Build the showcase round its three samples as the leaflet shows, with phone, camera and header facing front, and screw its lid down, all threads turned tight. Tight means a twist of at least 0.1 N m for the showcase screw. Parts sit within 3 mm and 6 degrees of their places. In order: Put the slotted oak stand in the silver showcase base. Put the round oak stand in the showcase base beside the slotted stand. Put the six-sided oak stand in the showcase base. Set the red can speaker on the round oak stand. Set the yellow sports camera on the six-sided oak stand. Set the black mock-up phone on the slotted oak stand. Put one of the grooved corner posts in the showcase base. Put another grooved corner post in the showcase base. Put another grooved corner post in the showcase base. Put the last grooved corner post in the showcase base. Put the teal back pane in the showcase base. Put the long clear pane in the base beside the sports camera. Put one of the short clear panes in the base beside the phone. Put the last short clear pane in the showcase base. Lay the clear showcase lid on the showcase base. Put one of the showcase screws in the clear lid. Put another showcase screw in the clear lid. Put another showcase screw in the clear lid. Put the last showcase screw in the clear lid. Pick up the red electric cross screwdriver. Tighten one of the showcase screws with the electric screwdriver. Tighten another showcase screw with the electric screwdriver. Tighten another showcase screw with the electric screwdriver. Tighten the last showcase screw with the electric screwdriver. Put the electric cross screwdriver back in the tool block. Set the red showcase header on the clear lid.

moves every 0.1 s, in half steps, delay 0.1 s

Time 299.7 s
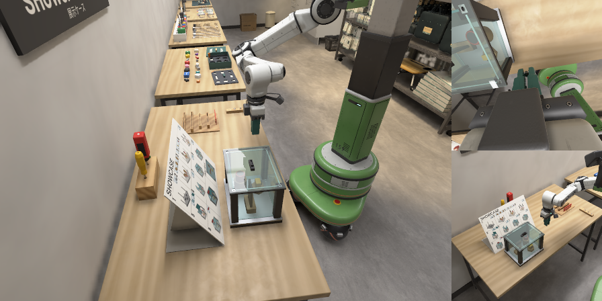C538 R522643463500600501490500599009e516593551

R520468392e476458392
R522468390e493472391
R523468392e503476392
R521468393e510474394
R521468393e515468395
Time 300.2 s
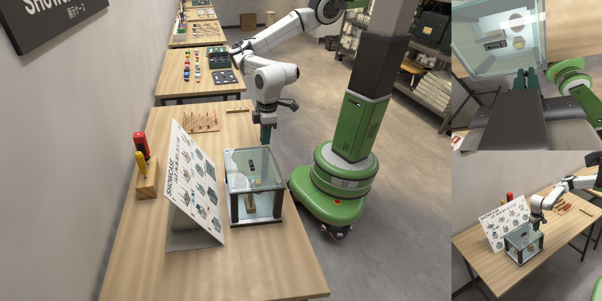C538 R528635434500600501490499599009e512584521

R520468392e524466396
R521472393498500501500e530468399
R521488396e538474406
R519510404e545484413
R513542429e544504438
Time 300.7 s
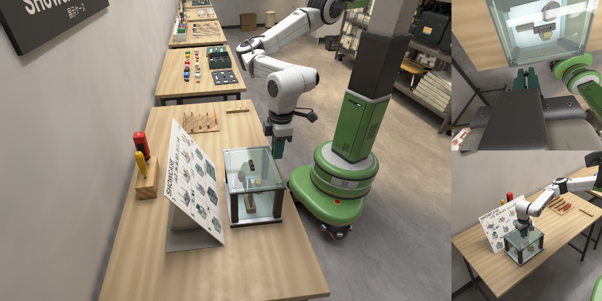C538 R534629406500600501490499599009e519576493

R507566455
R503566480
R501550494
R498528501
R498514501
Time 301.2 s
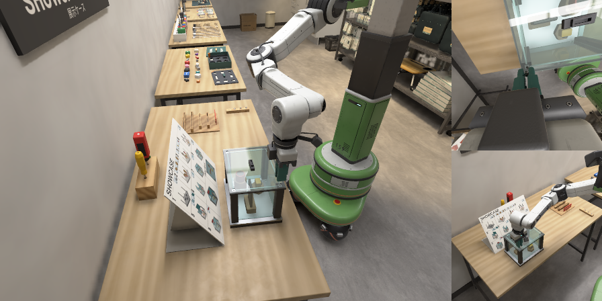C538 R535643397500600500490500599009e528579482

R500504500
hold
R501500502
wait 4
R498500501
hold
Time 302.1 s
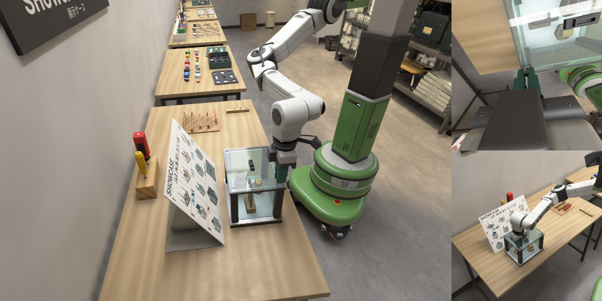C538 R535644397500600500490500599009e528580483

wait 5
R503500500
R506504501
R506508501
R504510499
R502510499
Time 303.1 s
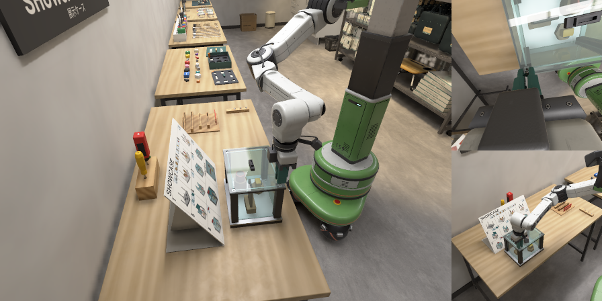C538 R536645397500600500490500599009e528581483

R500510500
R500510500
R500510500
R501510502
R500500500
